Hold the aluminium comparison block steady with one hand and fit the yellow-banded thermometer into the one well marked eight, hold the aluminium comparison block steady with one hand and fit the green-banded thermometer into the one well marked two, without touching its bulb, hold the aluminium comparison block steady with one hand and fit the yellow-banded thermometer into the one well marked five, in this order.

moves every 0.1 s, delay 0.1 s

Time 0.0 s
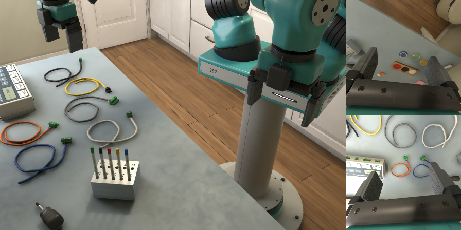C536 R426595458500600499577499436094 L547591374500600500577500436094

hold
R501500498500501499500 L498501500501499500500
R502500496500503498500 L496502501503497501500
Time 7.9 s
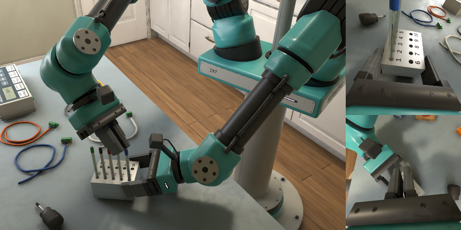C536 R472615376555572457438500421006 L472643383405531509509500600075

R500491500
R500485500
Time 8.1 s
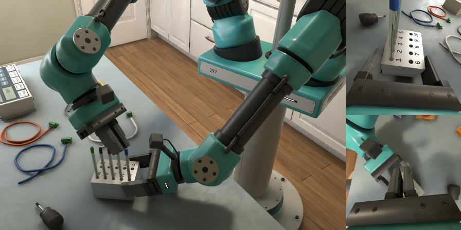C536 R472615376555572457438500421006 L472643383405531509509500600075

R500480500
R500479500
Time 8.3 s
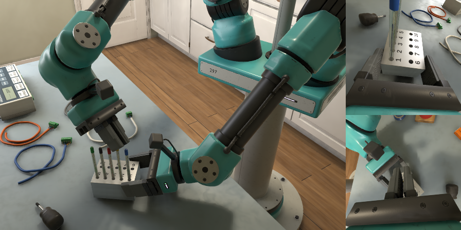C536 R472612376554572457438500421006 L472643383405531509509500600075

R499480500
R499485502
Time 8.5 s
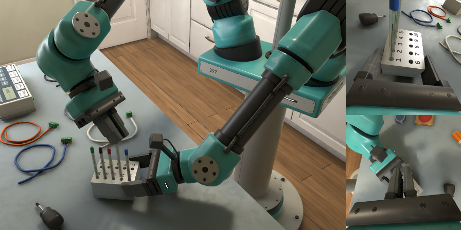C536 R472607377554572457438500421006 L472643383405531509509500600075

R499491505
R497496509
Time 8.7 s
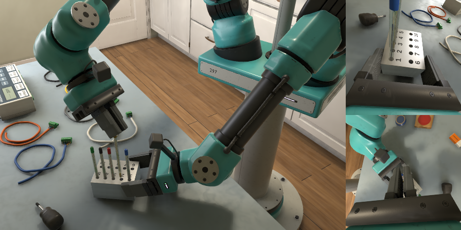C536 R472603377554572457438500421006 L472643383405531509509500600075

R494498512
R492500513
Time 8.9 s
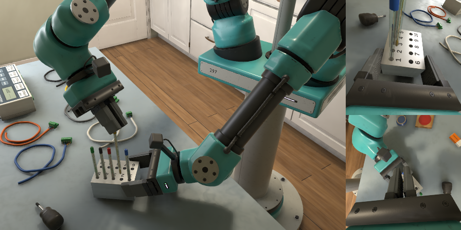C536 R472602379555572457438500421006 L472643383405531509509500600075

R493502513
R495503511
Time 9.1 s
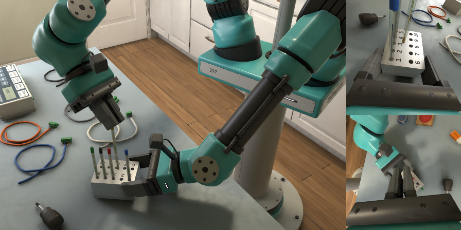C536 R470602381555572457438500421006 L472643383405531509509500600075

R498504509501500500500
R499504505
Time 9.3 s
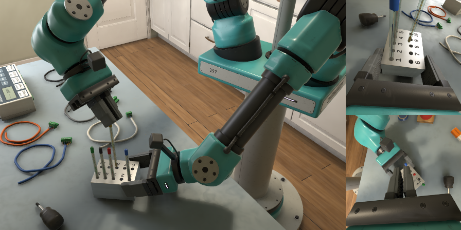C536 R469603384555572457438500421006 L472643383405531509509500600075

hold
hold
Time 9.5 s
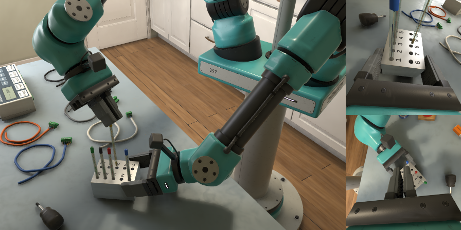C536 R469604385555572457438500421006 L472643383405531509509500600075

hold
R500501500
R501504500
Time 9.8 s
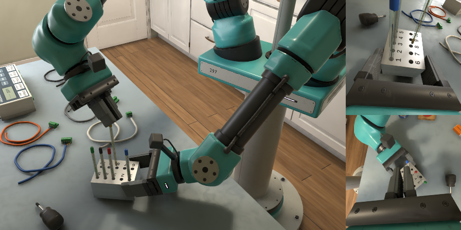C536 R468604385555572457438500421006 L472643383405531509509500600075

R501505500
R500506500
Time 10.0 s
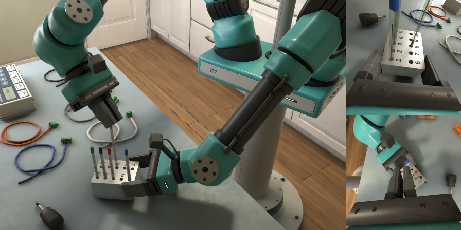C536 R469605385555572457438500421006 L472643383405531509509500600075

R500506500
R500506500
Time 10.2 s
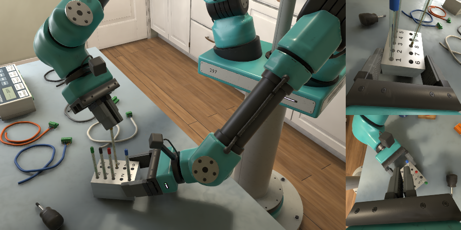C536 R469606385555572457438500421006 L472643383405531509509500600075

R500505500
R500506500
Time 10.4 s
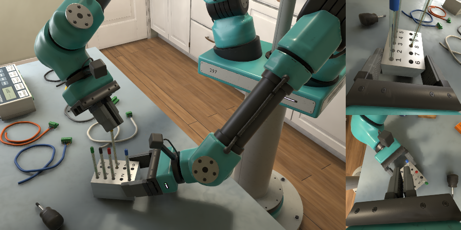C536 R469607385555572457438500421006 L472643383405531509509500600075

R500506500
R500506500
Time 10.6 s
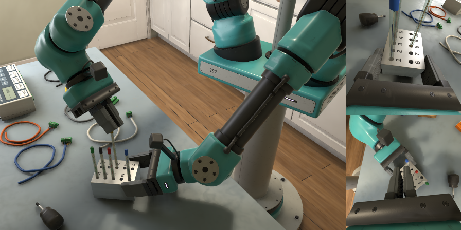C536 R469609385555572457438500421006 L472643383405531509509500600075

R500505500
R500506500
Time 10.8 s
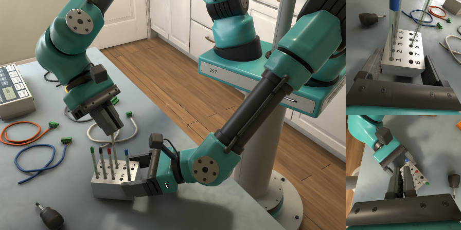C536 R469610385555572457438500421006 L472643383405531509509500600075

R500506500
R500505500
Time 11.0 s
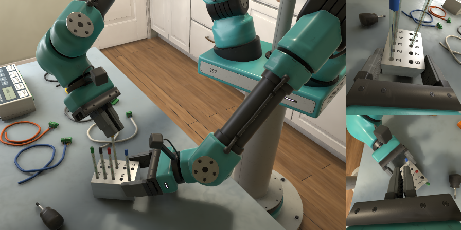C536 R469611385555572457438500421006 L472643383405531509509500600075

R500505500499500500500
R500505500
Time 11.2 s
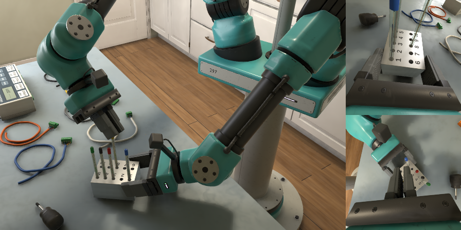C536 R469612385555572457438500421006 L472643383405531509509500600075

R499505500
R500505500
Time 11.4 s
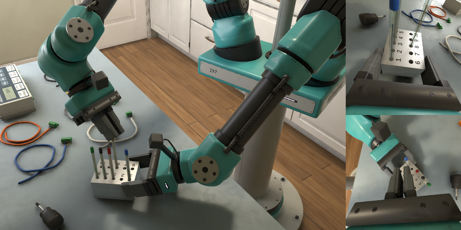C536 R469613385555572457438500421006 L472643383405531509509500600075

R500506500
R500506500
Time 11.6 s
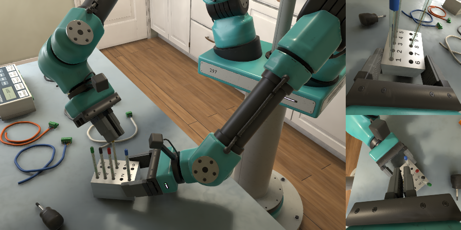C536 R469615385555572457438500422006 L472643383405531509509500600075

R500505500
R500500500
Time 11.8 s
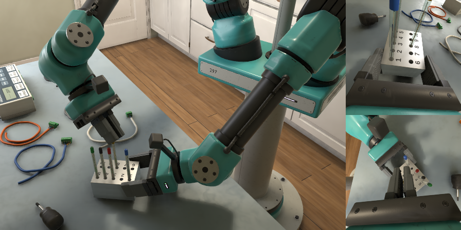C536 R468615385555572457438500422006 L472643383405531509509500600075

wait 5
R500500500500500500520
hold
hold
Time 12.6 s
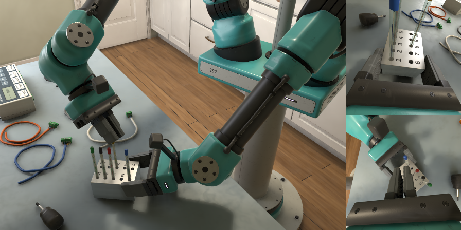C536 R468615385555572457438500422008 L472643383405531509509500600075

hold
hold
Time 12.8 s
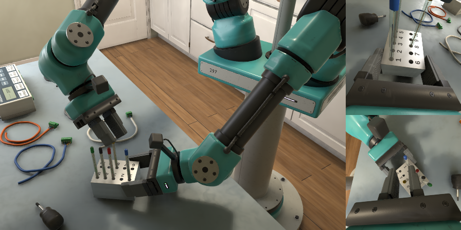C536 R468615385555572457438500422026 L472643383405531509509500600075

R500497500
R500494500
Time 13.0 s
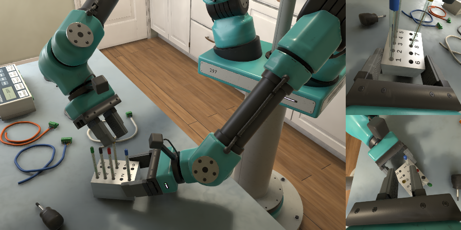C536 R468615385555572457438500422026 L472643383405531509509500600075

R500489500
R498486499
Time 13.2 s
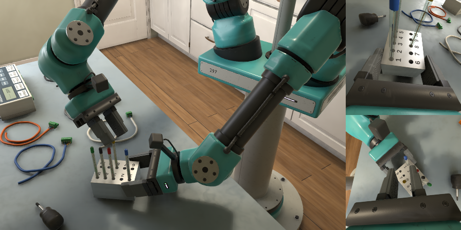C536 R468614385555572457438500422026 L472643383405531509509500600075

R493487495
R488491490
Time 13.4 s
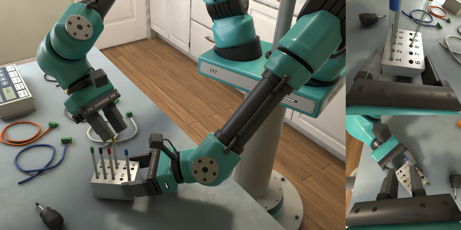C536 R468611385555572457438500422026 L472643383405531509509500600075

R485497488
R484501487
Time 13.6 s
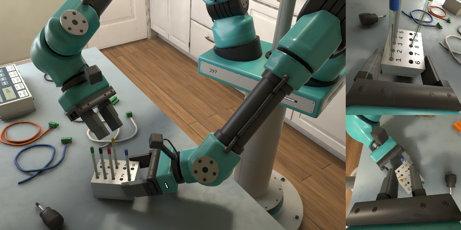C536 R466609383555572457438500421026 L472643383405531509509500600075

R485505488
R488507491
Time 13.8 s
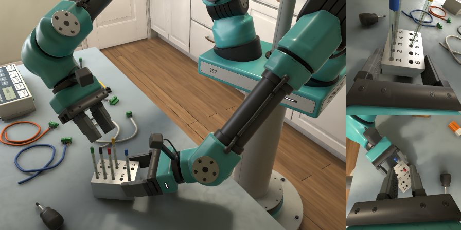C536 R462609380555572457438500421026 L472643383405531509509500600075

R493505495
hold
